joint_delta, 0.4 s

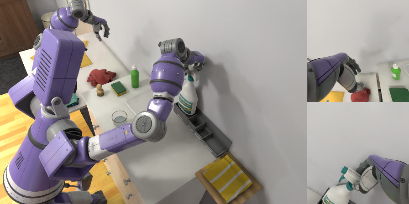R joints 150 35 -89 70 79 -83 40, 636 -210 1322, 18 -1 -98, 98 -10 18, 18, tips 14 29 124, 23 62 125, 5 62 126, -10 44 55. L joints 135 63 -63 97 76 -107 49, 496 340 1270, 3 -8 -100, -94 -34 0, 32, tips 15 -23 124, 23 -70 126, 6 -70 125, -10 -40 66. Torso joints 434. Base. Camera 13 -694 1955, 43 52 -74, 78 -62 2

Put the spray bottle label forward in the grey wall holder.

R478536479574487529546485t501530488i498484494m500486494r500500500 L498502500502500501501500t500501500i500500500m500500500r500500500 T501
